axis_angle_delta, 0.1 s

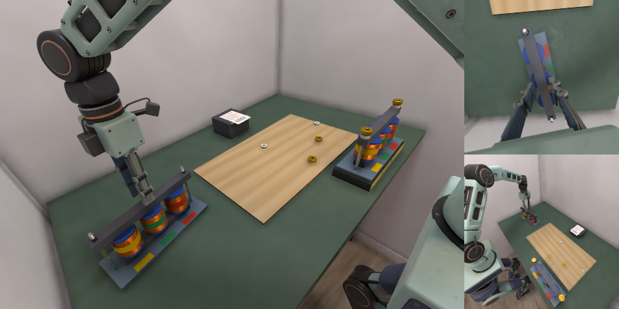R 543 316 954, 0 0 -100, -98 -18 0, 36. Base. Camera 130 384 1276, 64 -52 -57, -68 -73 -9

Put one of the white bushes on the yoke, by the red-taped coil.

position: 0.3 -2.7 3.1; rotation: -0.03 0.03 1.00 1.2
base: 0.0 0.0 0.0
